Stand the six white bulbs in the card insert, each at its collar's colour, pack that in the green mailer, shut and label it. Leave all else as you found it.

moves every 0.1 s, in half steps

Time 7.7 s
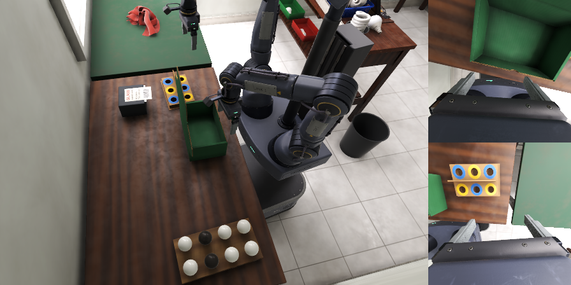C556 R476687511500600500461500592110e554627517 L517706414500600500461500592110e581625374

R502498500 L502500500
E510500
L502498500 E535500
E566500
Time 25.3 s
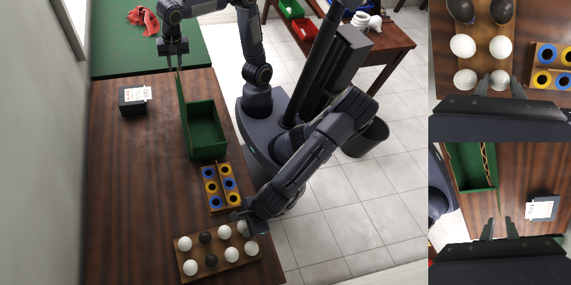C556 R466680456501600500403501478025e528627503 L531726316480598496476500597044e591627365

hold
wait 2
L502476501
L502452501
L499428502
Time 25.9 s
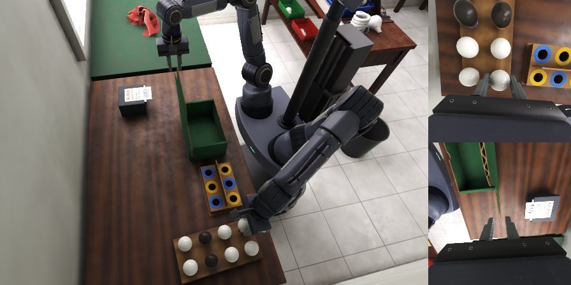C556 R466680456501600500403501478025e528627503 L531719316480598496476500597044e594626366

L498416506
L483412525
L466418551
L447450580
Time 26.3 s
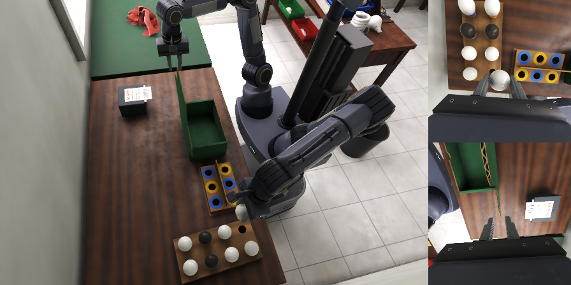C556 R466680456501600500403501478025e528627503 L526702324480598495476500597044e602626367

L433482600
L426498612
L430502607
L438512598499502502500
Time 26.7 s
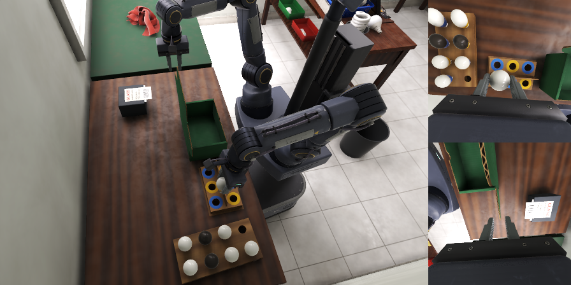C556 R466680456501600500403501478025e528627503 L510701346480598495476500597044e597626368

L450524579
L470544546500500500500e459496515
L488558519
L498556506
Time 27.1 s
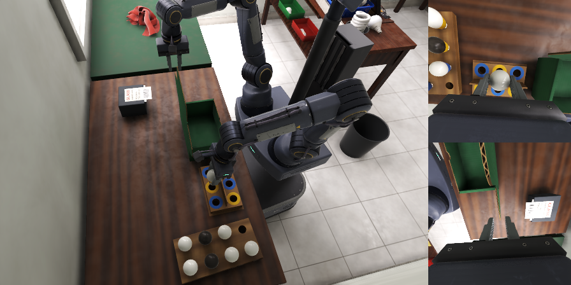C556 R466680456501600500403501478025e528627503 L505712355480598495476501597044e589625371

L502542501
L504522500
hold
L502500501
hold
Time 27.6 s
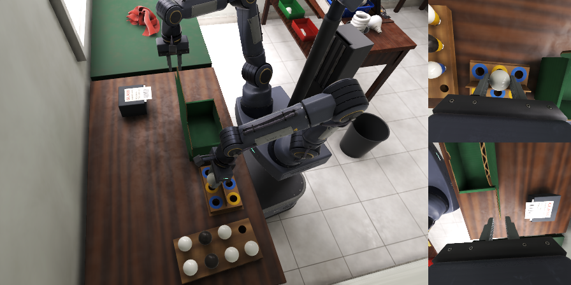C556 R466680456501600500403501478025e528627503 L505716355480598495476500597044e586625371

hold
hold
L502510501
L502522501
L502528501
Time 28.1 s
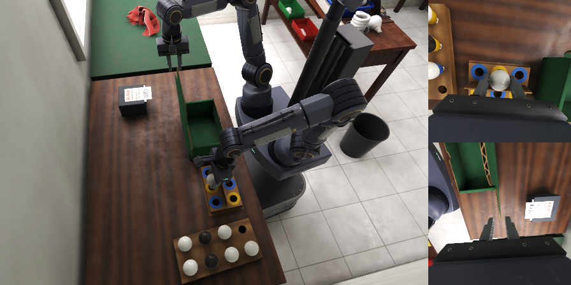C556 R466680456501600500403501478025e528627503 L505718355480598495477500597044e585625371

L500528500
L502526501
L502522501500500500507
L502512501
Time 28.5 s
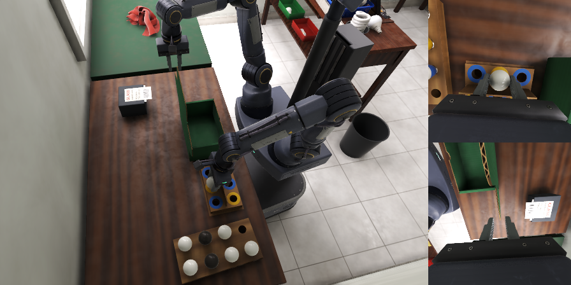C556 R466680456501600500403501478025e528627503 L505724355480598495476500597044e582626371

hold
hold
hold
hold
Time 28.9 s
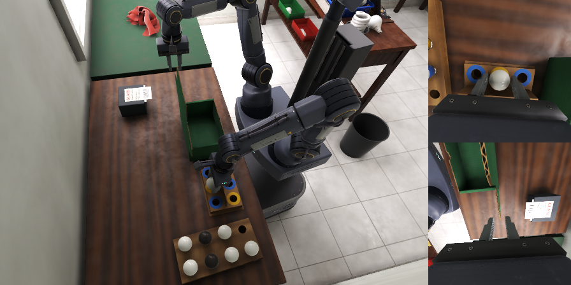C556 R466680456501600500403501478025e528627503 L505725355480598495477500597051e582626371

hold
hold
hold
L502478501
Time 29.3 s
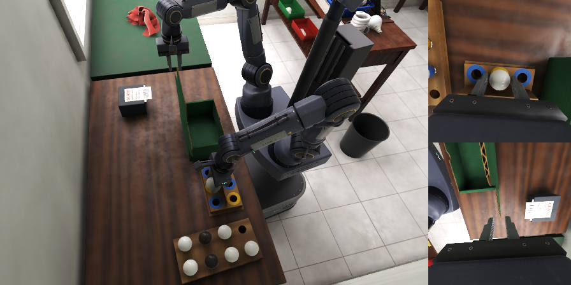C556 R466680456501600500403501478025e528627503 L505725355480598495476500597051e582626371

L503452499
L506424490
L515414474
L536438439
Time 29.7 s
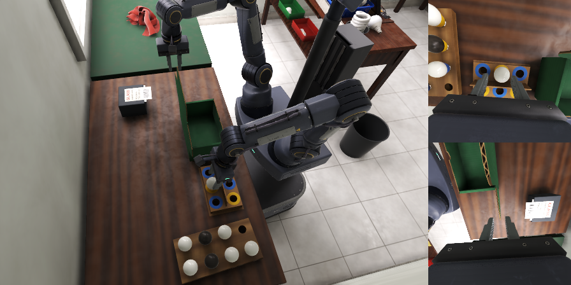C556 R466680456501600500403501478025e528627503 L506711352480598495476500597051e590625370

L556476406500500500503
L566494387
L566500389500500500505
L565500384
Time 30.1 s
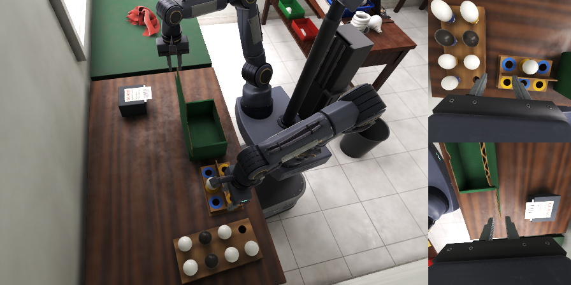C556 R466680456501600500403501478025e528627503 L518708331480598495477500597056e597626367

L567500385
L564500392
L558502401
L546512420
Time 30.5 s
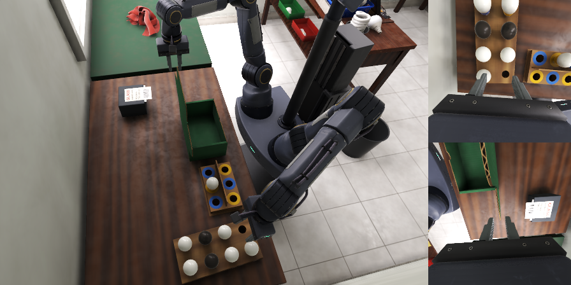C556 R466680456501600500403501478025e528627503 L532708307480598495476500597056e594627365

L534526445499500502503
L519532471
L507530488
L503520499
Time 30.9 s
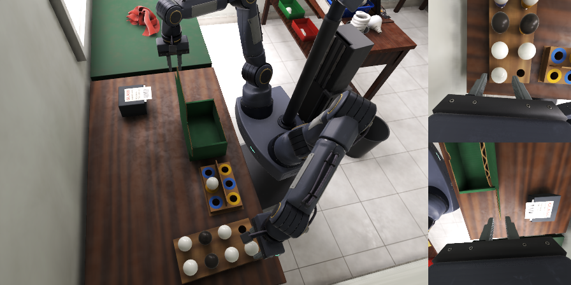C556 R466680456501600500403501478025e528627503 L536714299479598495477500597058e589628362

L502508501
hold
hold
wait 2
L501512503
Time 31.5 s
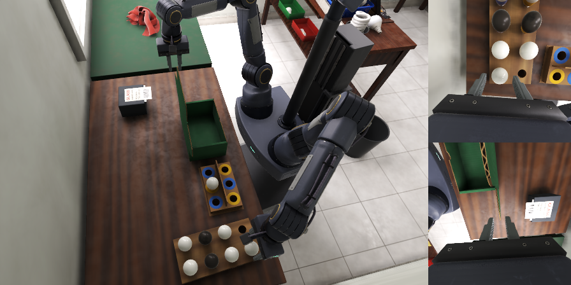C556 R466680456501600500403501478025e528627503 L536716299479598495476500597059e589628362

L501524503e481502499
L501534503
L499534502
L502532501
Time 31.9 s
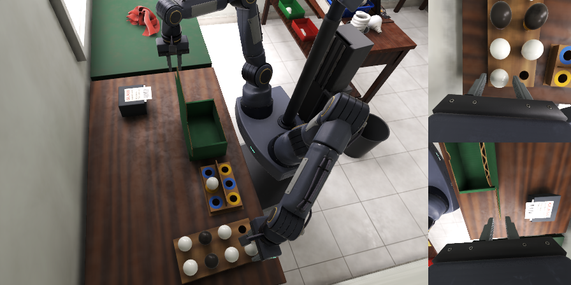C556 R466680456501600500403501478025e528627503 L536722299479598495477500597059e585629361

L501522503
L501512503
hold
L502498501
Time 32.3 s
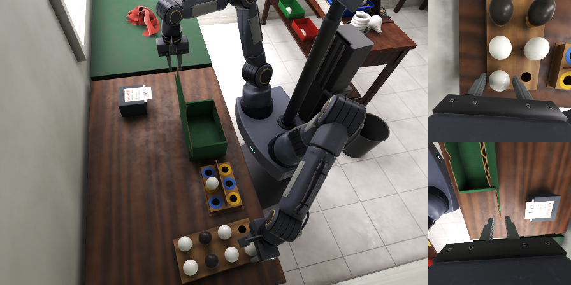C556 R466680456501600500403501478025e528627503 L536726299479598495476500597059e584629360

L502496501500500500483
hold
hold
hold
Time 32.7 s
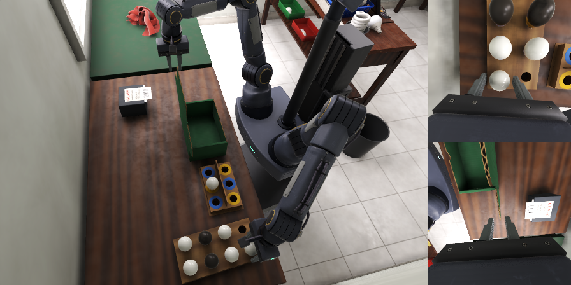C556 R466680456501600500403501478025e528627503 L536725299479598495476500597059e584629360

hold
hold
hold
hold
L501480503
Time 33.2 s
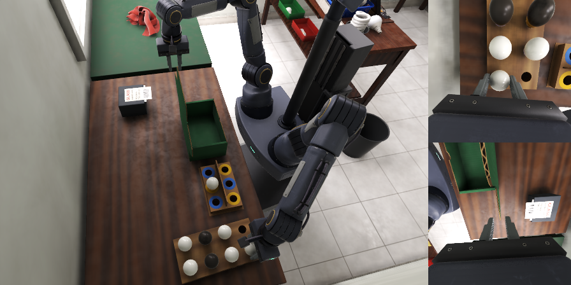C556 R466680456501600500403501478025e528627503 L536725299479598495476500597044e584629360

L501458503
L502436501
L498424504
L492412518
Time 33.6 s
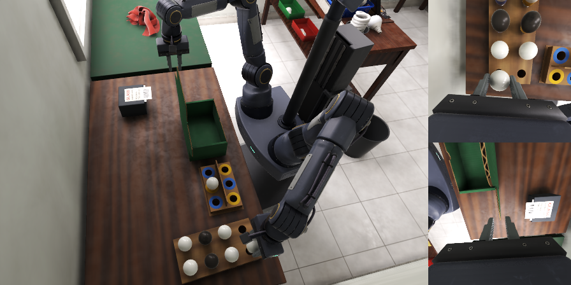C556 R466680456501600500403501478025e528627503 L536713300479598495476500597044e589628363

L481410540
L466438572
L453476597
L444496613
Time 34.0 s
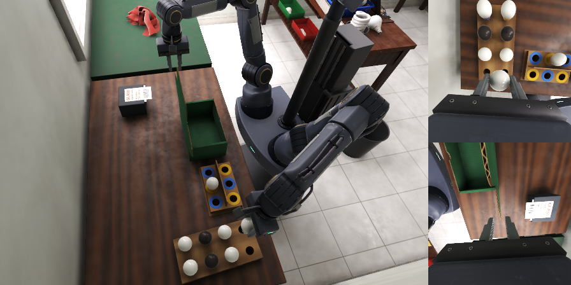C556 R466680456501600500403501478025e528627503 L529701313479598495476500597044e599626367

L444500613
L446500616500500500500
L448498610
L445498612
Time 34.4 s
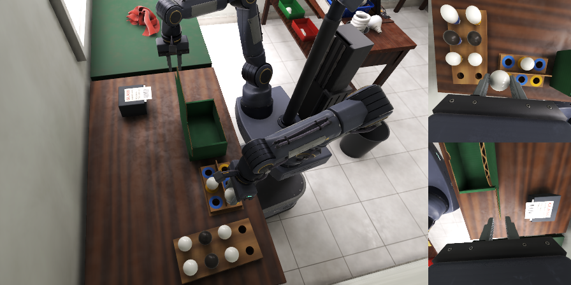C556 R466680456501600500403501478025e528627503 L517701337479598494476501597044e601626367

L445498612
L447500612
L449502609
L458514591
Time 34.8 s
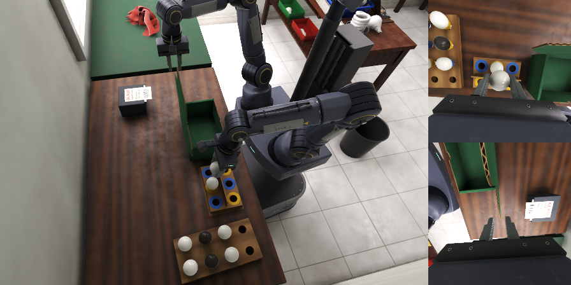C556 R466680456501600500403501478025e528627503 L505701361480598494476501597044e593625369

L469528565500500500500
L483546536
L493558517
L501552503e478498511
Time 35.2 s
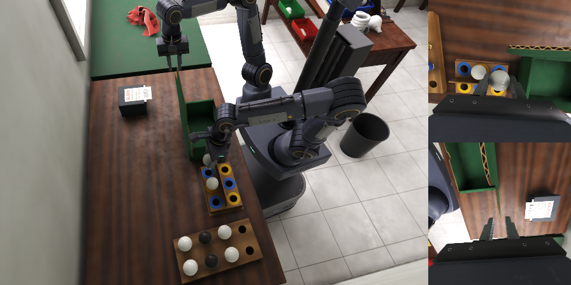C556 R466680456501600500403501478025e528627503 L501710370480598494476501597044e586625372

L503538499
L502520501
hold
hold
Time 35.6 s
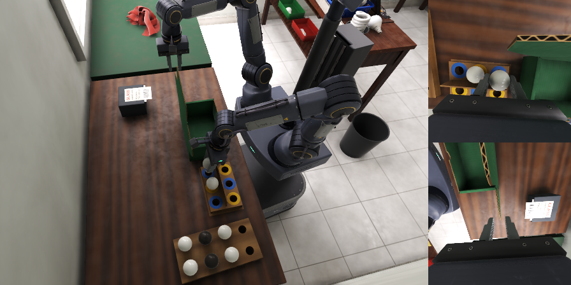C556 R466680456501600500403501478025e528627503 L501716370480598494476501597044e583625373

hold
hold
L503512499
L505522498
L505528498
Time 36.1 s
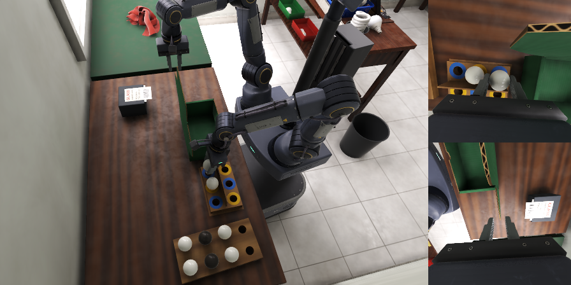C556 R466680456501600500403501478025e528627503 L501719370480598494476501597044e582625373

L503528499
L502528501
L502524501500500500507
hold
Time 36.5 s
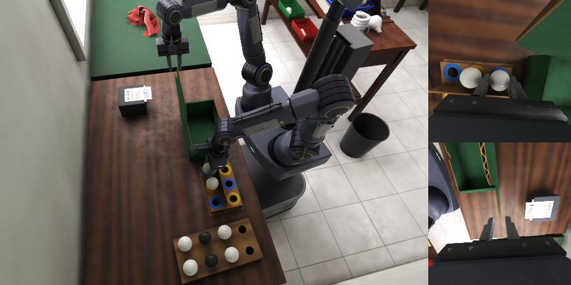C556 R466680456501600500403501478025e528627503 L501725370480598494476501597044e579625374

L502502501
hold
hold
hold
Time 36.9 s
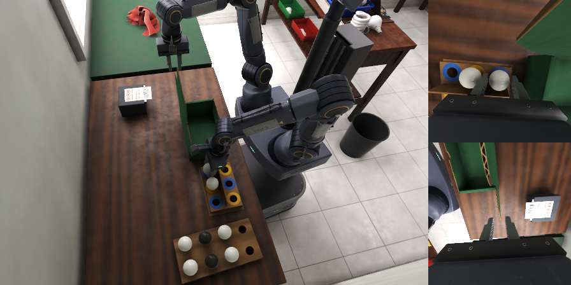C556 R466680456501600500403501478025e528627503 L501725370480598494476501597051e579625374

hold
hold
hold
L503478499
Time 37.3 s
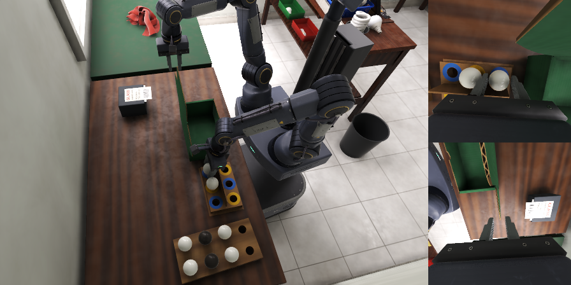C556 R466680456501600500403501478025e528627503 L501724370480598494476501597051e579625374

L503454499
L503428493
L507416479
L516438440
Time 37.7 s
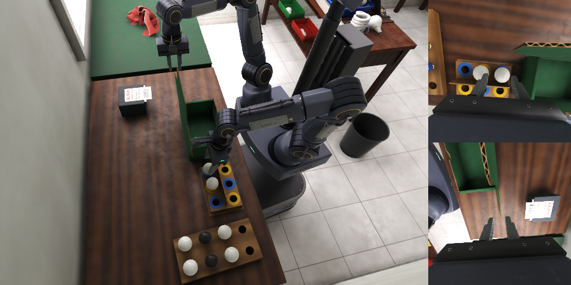C556 R466680456501600500403501478025e528627503 L502710366479598495477500597051e586625372

L526472400500500500503
L531492379
L532498377500500500505
L531500379
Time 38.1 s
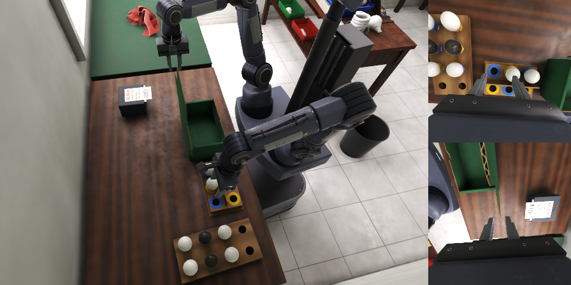C556 R466680456501600500403501478025e528627503 L508708341480598495476500597056e591626368

L531500379
L531500383500500500500
L529504393
L522514416
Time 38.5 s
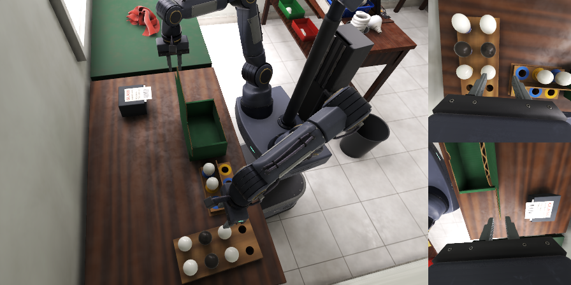C556 R466680456501600500403501478025e528627503 L514709317480598496476499597056e587627365

L515526443500500500503
L508532471
L505530489
L503518499
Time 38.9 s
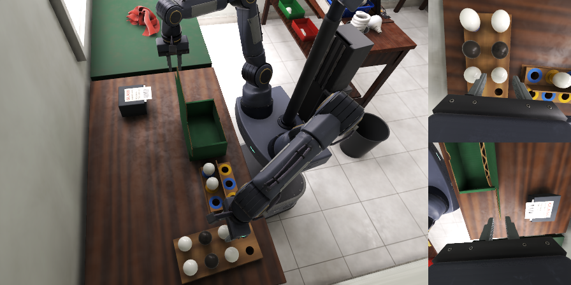C556 R466680456501600500403501478025e528627503 L515715311480598496477499597059e582628362

L502508501
hold
hold
hold
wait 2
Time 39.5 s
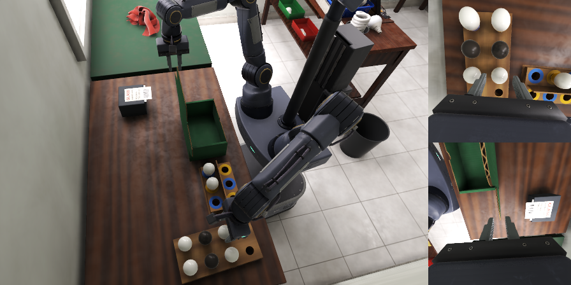C556 R466680456501600500403501478025e528627503 L515716311480598496477499597059e582629362

L501510503
L501524503
L499534502
L499534502
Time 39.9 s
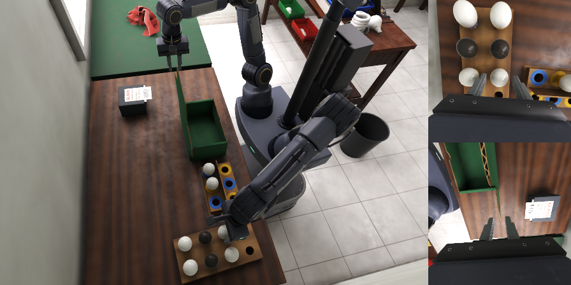C556 R466680456501600500403501478025e528627503 L515721312480598496477499597059e580629361

L502528501
L502522501
L502512501
hold
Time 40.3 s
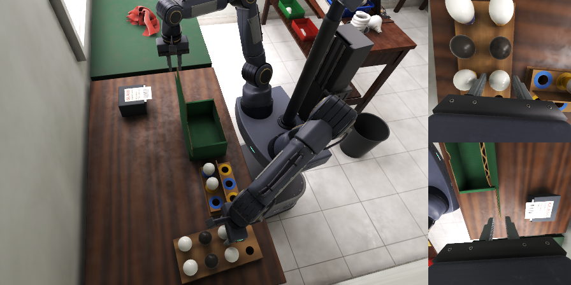C556 R466680456501600500403501478025e528627503 L515726312480598496477499597059e578630360

hold
L502496501498500499483
hold
L501498503
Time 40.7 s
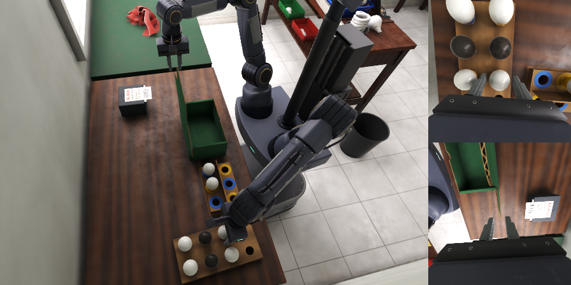C556 R466680456501600500403501478025e528627503 L515725312480598495477500597059e578630360

hold
hold
hold
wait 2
L502478501
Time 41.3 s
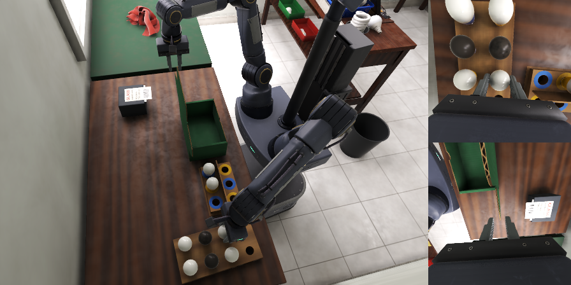C556 R466680456501600500403501478025e528627503 L515725312480598495477500597044e578630360

L502454501
L500432500
L500420504
L496412526
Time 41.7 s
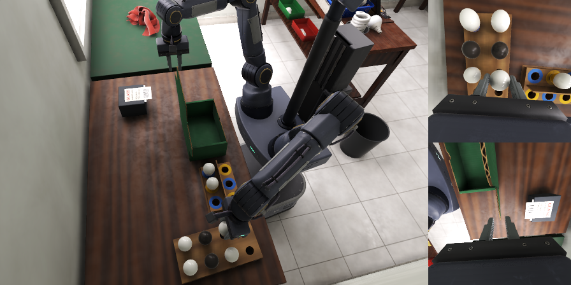C556 R466680456501600500403501478025e528627503 L515713312480598495477500597044e583628363

L489414552
L479444587
L475482609500498500500
L475510607
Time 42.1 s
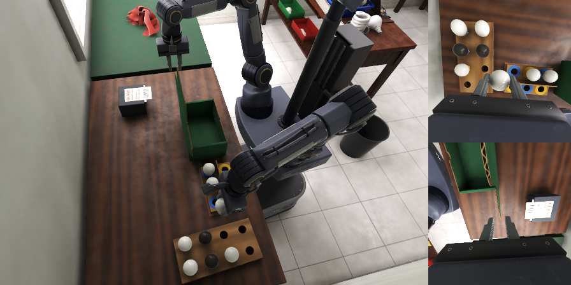C556 R466680456501600500403501478025e528627503 L511701328480598495476500597044e591626366

L483526582
L490546550
L497560523
L502554505
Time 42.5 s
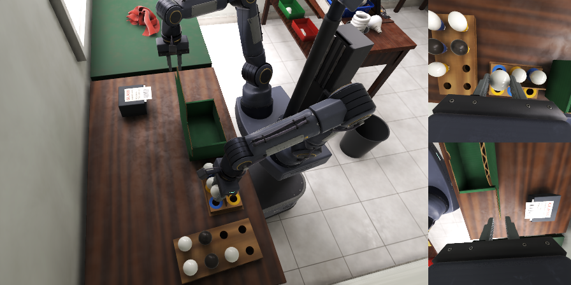C556 R466680456501600500403501478025e528627503 L508710340480598494475501597044e589626367

L502540501e481500505
L502520501
L502506501
hold
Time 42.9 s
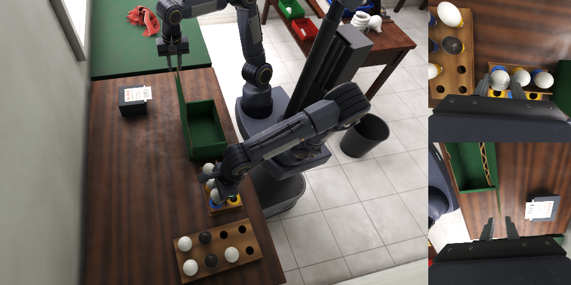C556 R466680456501600500403501478025e528627503 L508716340480598495476500597044e587626368

hold
hold
L502510501
L502522501
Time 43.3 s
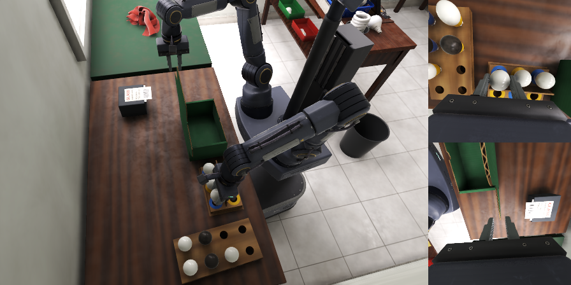C556 R466680456501600500403501478025e528627503 L508718340480598495476500597044e587626368

L502528501
L502528501
L502526501
L502522501500500500507
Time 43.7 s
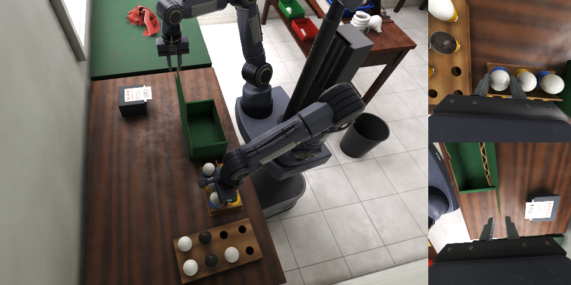C556 R466680456501600500403501478025e528627503 L508724340480598495476500597044e583626367

L502512501
hold
hold
hold
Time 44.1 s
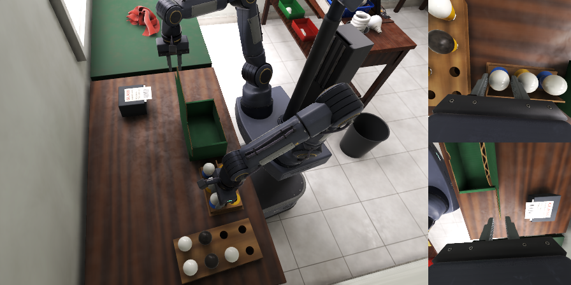C556 R466680456501600500403501478025e528627503 L508725340480598495476500597051e582627367

hold
hold
L502478501
L503454499
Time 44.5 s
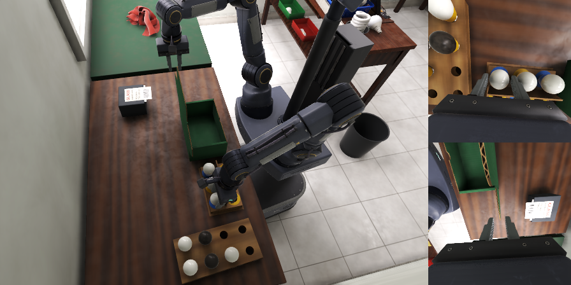C556 R466680456501600500403501478025e528627503 L508722340480598495476500597051e583626367

L503426493
L507416477500500500503
L517438438
L529472399500500500504
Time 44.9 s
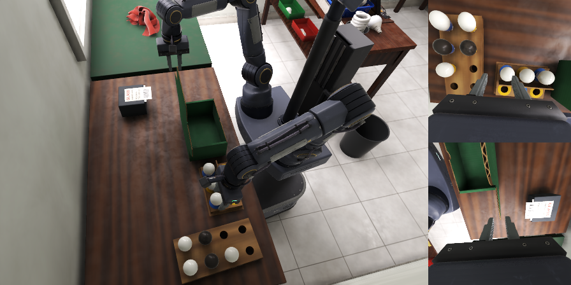C556 R466680456501600500403501478025e528627503 L511708331480598495476500597055e590626367

L533494379
L532500381
L532500386
L530504391499502502503
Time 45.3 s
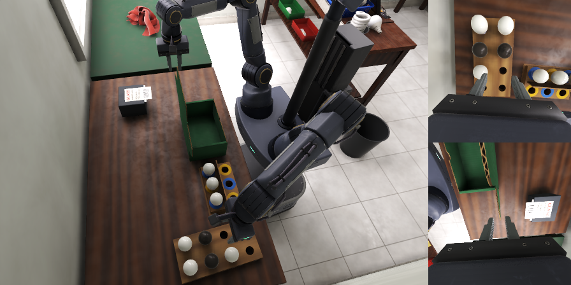C556 R466680456500600500403501478025e528627503 L517708305480598495476500597058e583628362

L524514415
L517526444
L510532472
L505530489
